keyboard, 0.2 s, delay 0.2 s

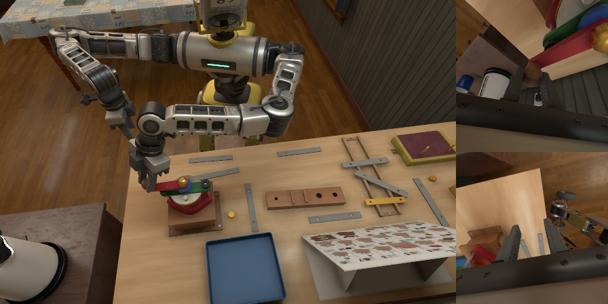R -348 605 519, 0 100 0, -14 0 99, 39. L -249 585 312, -30 91 -29, 71 1 -71, 28. Base. Camera 827, -4 82 57, 100 4 0

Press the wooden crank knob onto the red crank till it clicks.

L> f1 z13
